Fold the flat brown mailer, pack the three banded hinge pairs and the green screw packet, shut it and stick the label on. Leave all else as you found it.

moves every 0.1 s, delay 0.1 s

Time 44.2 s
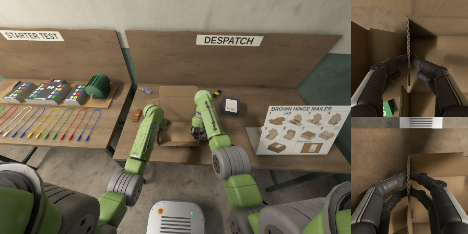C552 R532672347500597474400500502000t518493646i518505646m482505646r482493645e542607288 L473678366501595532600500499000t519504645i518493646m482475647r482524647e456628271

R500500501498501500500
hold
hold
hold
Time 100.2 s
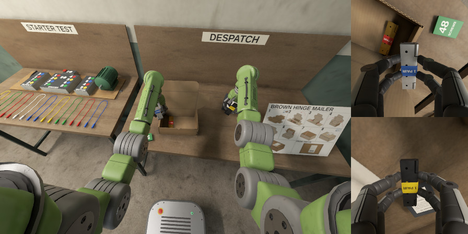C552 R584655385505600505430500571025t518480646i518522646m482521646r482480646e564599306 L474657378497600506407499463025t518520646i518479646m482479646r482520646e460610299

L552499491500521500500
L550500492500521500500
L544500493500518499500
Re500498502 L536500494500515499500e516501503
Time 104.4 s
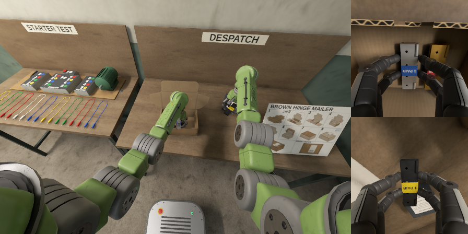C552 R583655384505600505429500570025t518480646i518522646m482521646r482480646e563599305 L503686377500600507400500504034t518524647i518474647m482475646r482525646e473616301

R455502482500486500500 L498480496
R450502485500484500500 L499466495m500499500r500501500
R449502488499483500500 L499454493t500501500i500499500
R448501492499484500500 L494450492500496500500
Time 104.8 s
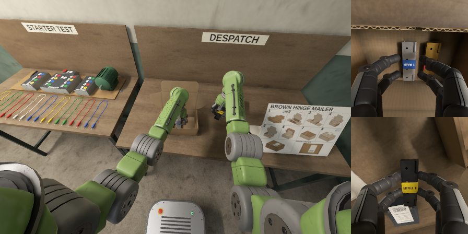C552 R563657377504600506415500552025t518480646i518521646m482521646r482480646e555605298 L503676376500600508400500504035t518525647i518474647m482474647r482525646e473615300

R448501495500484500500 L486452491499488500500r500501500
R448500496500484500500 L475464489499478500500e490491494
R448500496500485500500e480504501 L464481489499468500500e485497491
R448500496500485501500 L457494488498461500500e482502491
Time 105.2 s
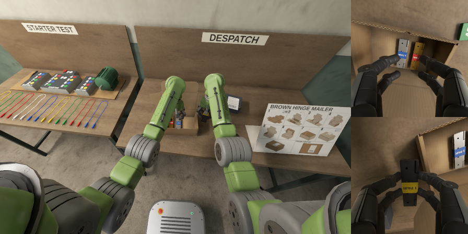C552 R541658375503600507405501531025t518480646i518521646m482521646r482480646e546607295 L496659372499600508402500481036t518526647i518474647m482474647r482526646e470611297

R449500497500485501500e489502502 L456497488498459499500e482500491
R453499497500486500500 L457498488499460499500
R459500496500487500500 L458500487499459500500
R471499497500491500500 L459502484499459501500
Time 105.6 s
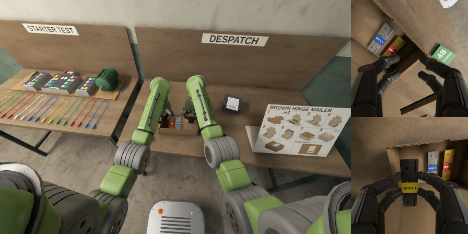C552 R521660374501600507400501510025t518480646i518521646m482521646r482480646e538609295 L477659367497600505429501429036t518526647i518474647m482474647r482526646e462613291

R487498498 L461504482499460501500
L464507479500460501500
L466510477500460501500
L469511477500463501500
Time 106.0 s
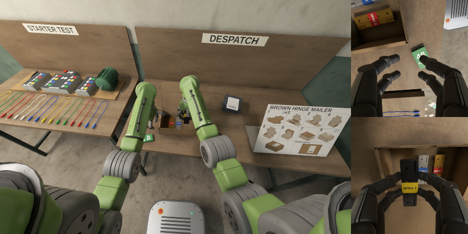C552 R515660374501600507400501504025t518480646i518521646m482521646r482480646e535609296 L461662359495600502482501402036t518526647i518474647m482474647r482526646e456613284

L473511479500467501500
L482508484500476501500
L492503492500489501500
hold
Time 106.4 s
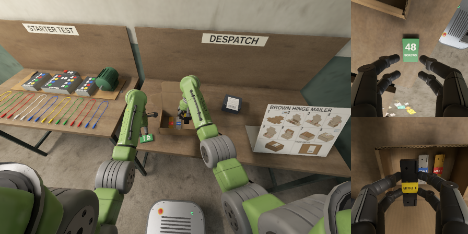C552 R516660374501600507400500504025t518480646i518521646m482521646r482480646e535609296 L451666352494600499523501403036t518526647i518474647m482474647r482526646e452614276

hold
hold
hold
hold
L501499498
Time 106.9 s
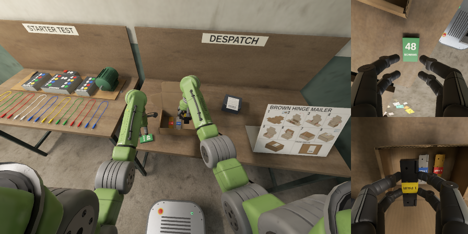C552 R515660374501600507400500505025t518480646i518521646m482521646r482480646e535609296 L451666352493600499524501403036t518526647i518474647m482474647r482526646e452614276

R500499499
hold
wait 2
R503512501501500501500e500500501 L501506499t500506500i500495500m500494500r500506500e500507502
R505527503e503511502 L501514499t500511500i500489500m500489500r500511500e500506502
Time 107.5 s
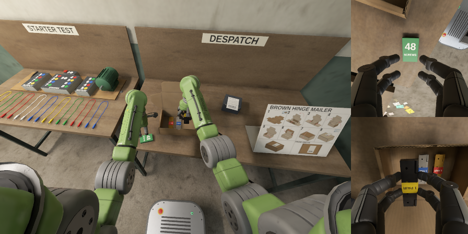C552 R515660374501600507400500505025t518480646i518521646m482521646r482480646e534609296 L451666352493600499523501403036t518526647i518474647m482474647r482526646e452614276

R504538503e502510502 L501519499t500516500i500484500m500484500r500516500e500510501
R502539503e501502502 L501520499500499500500t500513500i500486500m500486500r500514500e500512501
R501537501 L501521499
R501533499 L500522499
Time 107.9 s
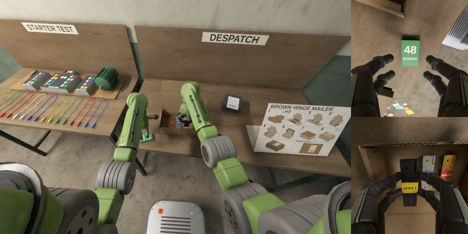C552 R517673376500600507400500505025t518480646i518521646m482521646r482480646e535609296 L452672352493600499524500403065t518541647i518460647m482460647r482540647e452616276

R500526499 L500521498500500500500
R501518499 L500518498
R500509499 L501516499
L500514499
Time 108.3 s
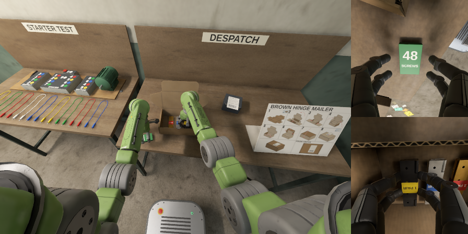C552 R517685376500600507400500505025t518480646i518521646m482521646r482480646e535613297 L452681352493600498524500403072t518544647i518456647m482456647r482544646e452620276

R500499499 L501511499
L500508499
L500505499
hold
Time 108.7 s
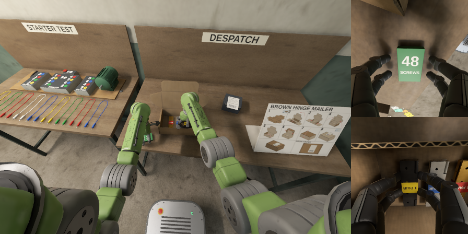C552 R517686376500600507400499504025t518480646i518521646m482521646r482480646e535613297 L452686352493600498524500403072t518544647i518456647m482456647r482544646e452622276

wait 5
R501500499
hold
R500499499
hold
R500500499t500518493i500473488m500474489r500524491 Lt500497500i500503500m500503500r500497500
Rt500506498i500490497m500491497r500509498 Lt500492500i500508500m500508500r500491500
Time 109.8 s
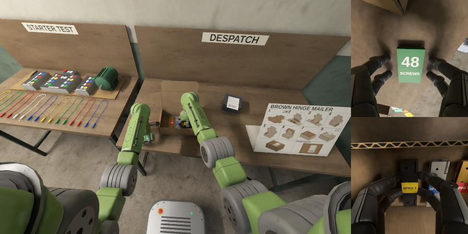C552 R517686376500600507400499505025t518480646i518521646m482521646r482480646e535613297 L452687352493600498524500403072t518544647i518456647m482456647r482544646e452622276

Rt500499500i500501500m500501500r500499500 Lt500488500i500512500m500512500r500488500
Rt500499500i500501500m500501500 Lt500488500i500512500m500512500r500488500
Rt500498500i500502500m500501500r500499500 Lt500488500i500512500m500512500r500488500
Rt500498500i500502500m500502500r500499500 Lt500498499i500503499m500503499r500497499
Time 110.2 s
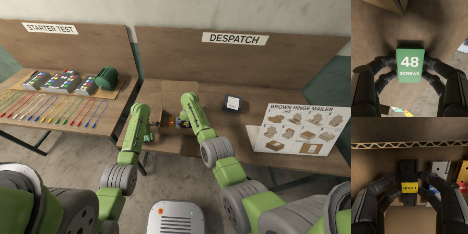C552 R517686377500600507400500505029t518478646i518523646m482523646r482477646e535613297 L452687352493600499524500403049t518532647i518467647m482467647r482532646e452622276

Rt500497500i500503500m500503500r500498500 Lt500495498i500509498m500508498r500492498
Rt500497500i500503500r500498500 Lt500490496i500517495m500516495r500485495
Rt500497500i500503500m500501500r500498499 Lt500488496i500519495m500518495r500482495
Rt500497500i500504501m500499500 Lr500483496
Rt500497500 Lt500489497i500517496
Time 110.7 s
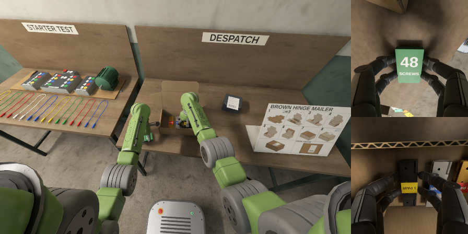C552 R517686377500600507400500505032t518476646i518525646m482526646r482475646e535613297 L452687352493600498524500403045t518530646i518469646m482469646r482530646e452622276

Ri500503500
R501497499i500504500
R501488498r500501500
R500476497
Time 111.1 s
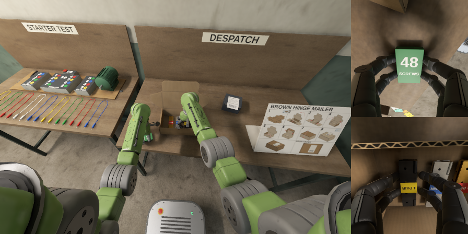C552 R517686376500600507400500505036t518474646i518526646m482525646r482474646e535613297 L452687352493600498524500403044t518530646i518469646m482470646r482530646e452622276

R500464494i500499500
R501455493t500501500i500497500 L501497498
R503451494500498500500t500501500i500498500m500501500r500499500 L500487498
R506450495500493499500r500499501 L500475499
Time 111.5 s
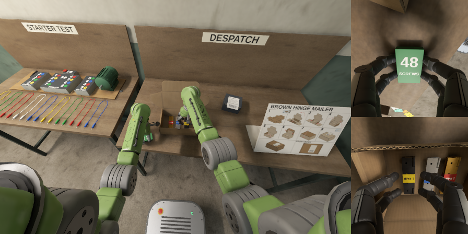C552 R517672375500600508400500505038t518474646i518527646m482525646r482475646e536610294 L452687352493600498524500403044t518530646i518469646m482470646r482530646e452622276

R515453498500482498500t500499501i500500501 L501463501500502500500
R524458501502472496500r500499501 L505455503500505500500
R529462504503466495500m500501500 L514455509499516500500
R530465504503464495500 L522461515499527499500
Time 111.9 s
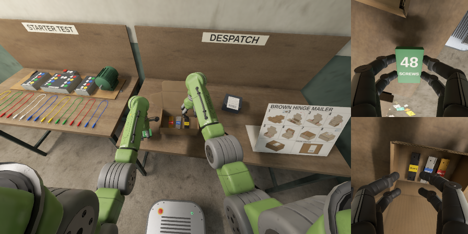C552 R523652375501599510402503480037t518473647i518527647m482526646r482474647e538604293 L453673353493600499521501402044t518530646i518469646m482470646r482530646e452616276

R529466506503464495500 L528471520499534499500
R527469508503464495500 L531480521500536499500
R524471514503464494500 L533487519500537499500
R520476519503464493500 L534491516500537499500
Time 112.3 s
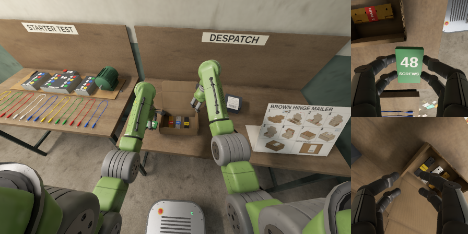C552 R535638378501599516426511434037t518473647i518527647m482526646r482474647e543601295 L463660361495600501475500403044t518530646i518469646m482470646r482530646e456610285

R515481525503464493500 L536494514500538499500
R510486530503465493500 L538497513501538500500
R507490531503469494500 L539499511501538500500
R504494528503475495500 L539500510501538500500
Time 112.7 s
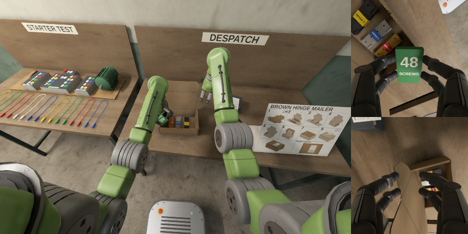C552 R541630389501598520471519406037t518473647i518527647m482526646r482474647e545596304 L479658368496600503428499431044t518530646i518469646m482470646r482530646e462609292

R502497517503485497500 L539500509502537500500
L538500509502536499500
R499499498 L534499507501533499500
L528499506501527500500
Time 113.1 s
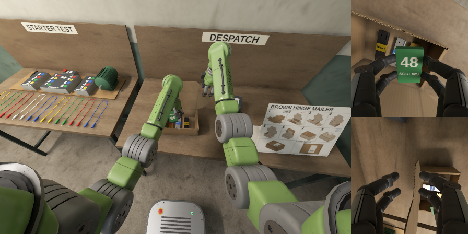C552 R543629397500597523495523403037t518473647i518526647m482526646r482474647e546593309 L495658372499600506402500479044t518530646i518469646m482470646r482530646e469609297

L516500503501516500500
hold
hold
Re500498502 Le500505502
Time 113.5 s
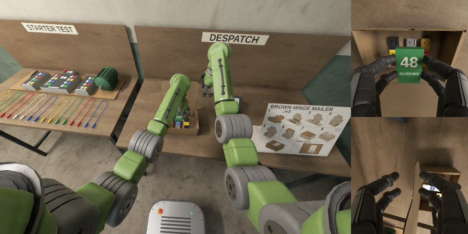C552 R542629397500597523495523403037t518473647i518526647m482526646r482474647e545594309 L503658375500600507400500505044t518530646i518469646m482470646r482530646e473608300

hold
hold
L501514506e501496506
L502533512500499500500
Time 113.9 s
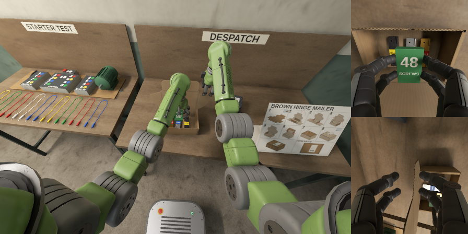C552 R543627397500597523495523403037t518473647i518526647m482526646r482474647e546593309 L503657375500600507400500505044t518530646i518469646m482470646r482530646e473608300

L501542510
L499543504
L499536500
L499527498
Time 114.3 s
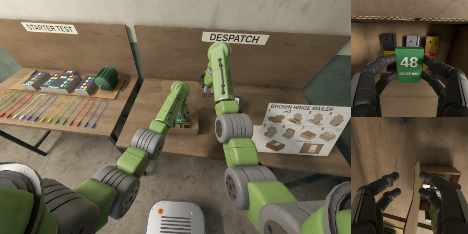C552 R542628397500597523495523403037t518473647i518526647m482526646r482474647e545593309 L504674378500600506400500504044t518530646i518469646m482470646r482530646e474610303

L499513498
L499504498
hold
hold
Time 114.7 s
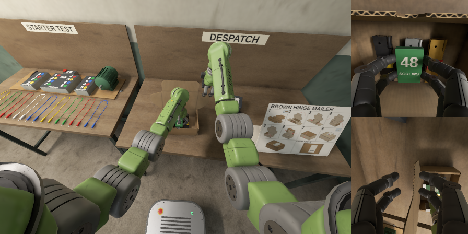C552 R543628397500597523495523403037t518473647i518526647m482526646r482474647e546593309 L504681379500600507400500504044t518530646i518469646m482470646r482530646e474613303

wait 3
L499498499
hold
L499499499
hold
hold
Rt500502499i500498499m500499500r500502499 Lt500495499i500509498m500509498r500491498
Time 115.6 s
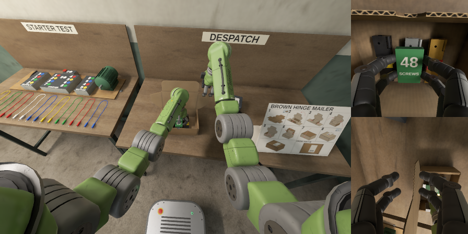C552 R543628397500597523495523403037t518473647i518526647m482526646r482474647e546593309 L504682379500600507400500504044t518530646i518469646m482470646r482530646e474613303

Rt500506498i500492498m500494499r500508498 Lt500501500i500501500m500501500r500499500
Rt500503500i500498500m500499501r500502500 Li500499500m500499500r500501500
Rt500503499i500496499m500496499r500504499 Lt500501500i500498500m500498500r500501500
Rt500499501i500502501m500501501r500498501 Lt500501500i500498500m500498500r500502500
Lt500502500i500498500m500498500r500502500
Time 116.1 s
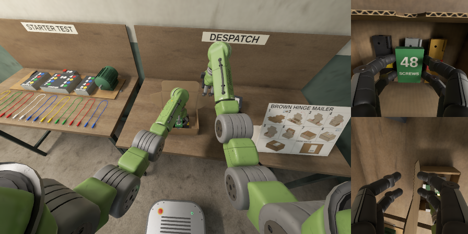C552 R543628397500597523495523403028t518478646i518522646m482523646r482478646e546593309 L504682379500600507400500504049t518532646i518467646m482467646r482532646e474613303

Lt500507500i500494500m500494500r500507500
hold
Lt500505501
Lr500503501
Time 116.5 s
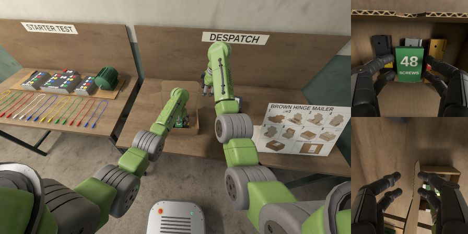C552 R543628397500597523495523403031t518476647i518524647m482524647r482477646e546593309 L504681379500600507400500504060t518538646i518462646m482462646r482538646e474613303

hold
Lm500499501
L499492498t501501500
L499480497
L499465495
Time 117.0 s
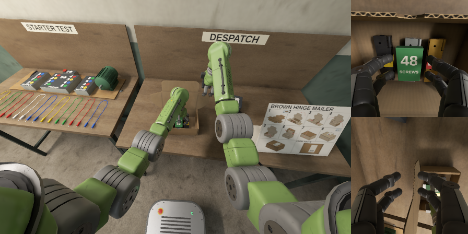C552 R543628397500597523495523403031t518476647i518524647m482524647r482477646e546593309 L504680378500600507400500504062t518539647i518461646m482460647r482540647e474613302

L499454493
L496447492500502500500
L489446490500507501500
L477452489501515502500
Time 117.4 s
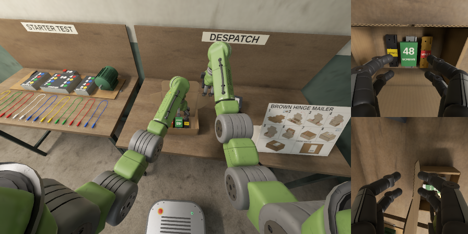C552 R542628397500597523495523403031t518476647i518524647m482524647r482477646e545593309 L502660376501600508400500507063t519540647i518461646m482460647r482540647e473609300

L464459487502525503500
L455466485502531504500
L452468485502533504500
L453469489502534505500
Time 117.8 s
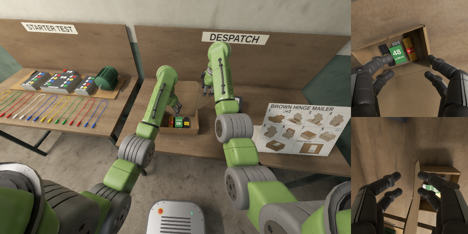C552 R543628397500597523495523403031t518476647i518524647m482524647r482477646e546593309 L487643371500599512409495542063t519540647i518461646m482460647r482540647e466607295

L455469496503536506500
L462473510503538506500
L473480528503539507500
L484487543504537507500
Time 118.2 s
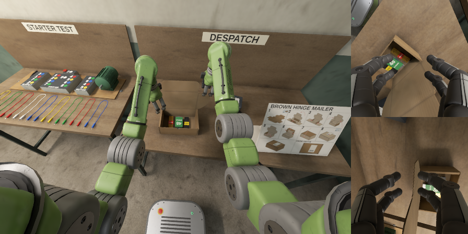C552 R543628397500597523495523403031t518476647i518524647m482524647r482477646e546593310 L470631373501599517445487582063t519540647i518461646m482460647r482540647e459605294

L492492551504534507500
L496494551504531506500
L499495545504527505500
L499495531504519504500
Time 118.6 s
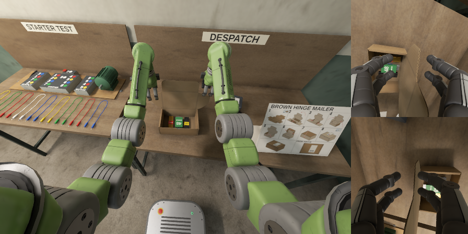C552 R543628397500597523495523403031t518476647i518524647m482524647r482477646e546593309 L467629391501598520486481597063t519540647i518461646m482460647r482540647e458601310

L499497513
L500499501502502500500
L501500498501500500500
hold
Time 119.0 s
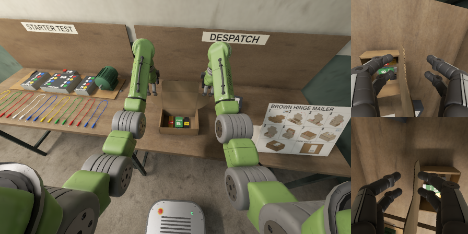C552 R543628396500597523495523403031t518476647i518524647m482524647r482477646e546593309 L466627400501597522504478597063t519540647i518461646m482460647r482540647e458598316

hold
L500499499
R500502498t500503500i500497500m500497500r500502500 L500502498t500497500i500503501m500503500r500497500
R499515496501499499500t500505499i500494499m500493499r500506499 L500516495501500500500t500492500i500508501m500508500r500492500
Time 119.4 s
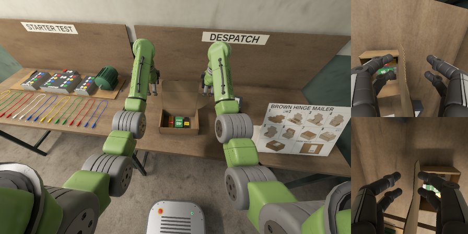C552 R543628397500597523495523403031t518476647i518524647m482524647r482477646e546593309 L466628400501597522504478597063t519540647i518461646m482460647r482540647e458598315

R498530495t500515494i500479492m500478492r500521492 L500532493502500500500t500488500i500512501m500512500r500488500
R498536495t500502499i500497499m500496499r500503499 L500536494t500488500i500512500m500512500r500488500
R500530497t500498501i500503501m500503501r500497501 L500531497t500488500i500513500m500513500r500487500
R500517498r500491504 L500518499t500495499i500507498m500507498r500493498
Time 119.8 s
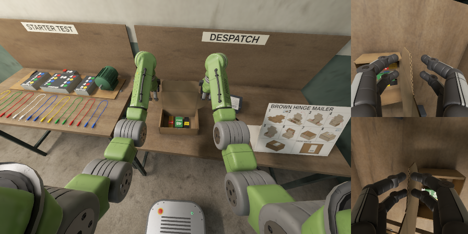C552 R542640396501597524496524403011t518485644i518512643m482512644r482488643e545600307 L467640398501597524504476597039t519527647i518473647m482472647r482528647e458607312

Ri500505502 Lt500484495i500523492m500523492r500477492
R500499499t500499501r500498501 Lt500497500i500503500m500503500r500496500
Lt500490497i500513496m500513496r500487496
Lt500505503i500492504m500493504r500507504
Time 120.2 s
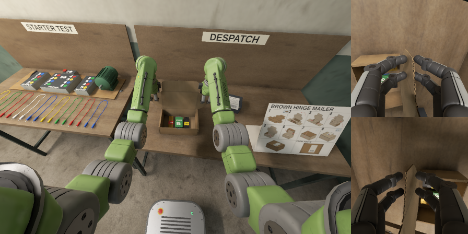C552 R542643395501597524496524403023t518480646i518519646m482519646r482481646e545602305 L466643398501597524504476597014t519516645i518487644m482486644r482514644e458609311

L500499498i500494502
R500499498t500505500i500496500m500496500r500504500 Lt500500502i500499503m500499503r500501503
L500499499t500496500i500503501
Rt500506500i500496500m500496500r500505500 L500499500t500494500m500505500r500495500
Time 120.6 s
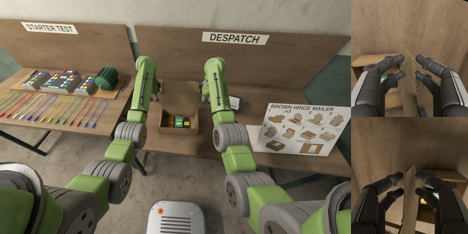C552 R542643395501597524496524403019t518483647i518518646m482518646r482482646e545603305 L466643398501597524504476597018t519517647i518484647m482484647r482517647e458609311

R500499498t500505500i500496500m500496500r500505500 Lt500495500i500505500m500505500r500495500
Rt500505500i500496500m500496500r500505500 Lt500495500i500505500m500505500r500495500
Rt500505500i500496500m500496500r500505500 Lt500495500i500505500m500505500r500495500
Rt500505500i500496500m500496500r500505500 Lt500495500i500505500m500505500r500495500
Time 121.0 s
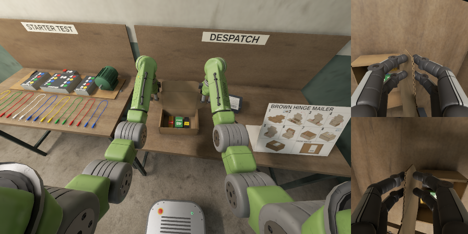C552 R542643395501597524496524403008t518489647i518513646m482513646r482488646e545603305 L466643399501597524504476597005t519511647i518489647m482490647r482511647e458609311

Rt500505500i500496500m500496500r500505500 Lt500495500i500505500m500506500r500495500
R500499498500502500500t500505500i500495500m500496500r500505500 L500499498499499500500t500499499i500502499m500502499r500498499
R500500497499504500500t500501500i500495500m500496500r500505500 L500499497499496500500t500490494i500516491m500517491r500484491
R499500495498509500500i500501500m500495500r500500499 L501499495499490500500t500480488i500529482m500530481r500471482
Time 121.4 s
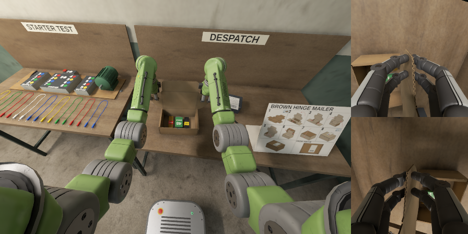C552 R542643395501597524494524403001t518493647i518510647m482510647r482492647e545603305 L466643398501597523503477597001t519509647i518492647m482491648r482508647e458609311

R498500493498516500500t500508496i500492496m500492496r500509496 L501498493498484500500t500473483i500536474m500538473r500464474
R498500491498522500500t500519490i500478488m500479488r500523487 L502498491497479500500i500535476m500537474r500465476
R497499489497526500500t500528483i500466477m500467477r500535477 L503497490497475499500i500534477
R495499488497528501500t500528482i500464476m500464475r500535475 L504497489498472499500
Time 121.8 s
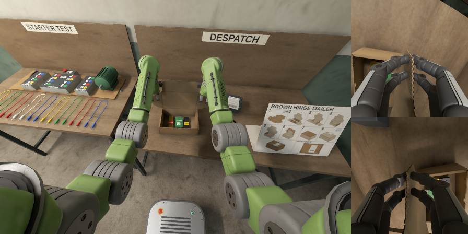C552 R542643392507598519470521407000t518494647i518507646m482508646r482494646e544601305 L467644395495598519478480596000t519507646i518494645m482493646r482506645e459607311

R493499488498530502500i500465476m500465476 L505498488498470498500i500533477
R492499488498530503500 L506498488498469497500
R491499489499530504500i500466477 L507498488498469497500
R490499490499531505500 L508498488499469496500
